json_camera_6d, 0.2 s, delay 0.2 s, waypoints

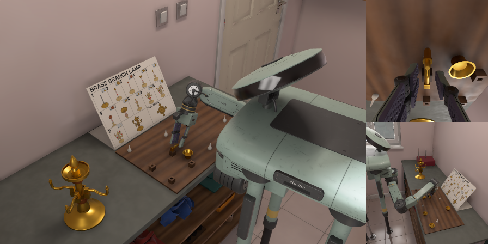R -21 85 1605, -28 91 29, 76 40 -52, 28. Base. Camera 1903, 2 -81 -59
{"arm": {"position": [-0.021, 0.085, 1.605], "rotation": [0.588, -0.077, 0.805, 0.758, 0.399, -0.516], "gripper": 0.028}, "base": [0.000, 0.000, 0.000]}

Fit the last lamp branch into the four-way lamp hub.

{"arm": {"position": [-0.021, 0.099, 1.616], "rotation": [0.596, -0.075, 0.800, 0.751, 0.406, -0.521], "gripper": 0.028}, "base": [-0.001, 0.000, 0.000]}
